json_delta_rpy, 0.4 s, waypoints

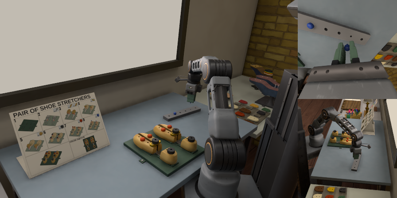R 114 -542 85, 0 0 -100, -38 -92 0, 15. Base. Camera 306 690 600, 3 -92 -40, -100 -6 5

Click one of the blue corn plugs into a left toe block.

{"arm": {"position": {"x": 49.2, "y": 82.0, "z": 20.2}, "rotation": {"roll": 0.3, "pitch": 0.1, "yaw": -11.3}, "grip": 0.08}}
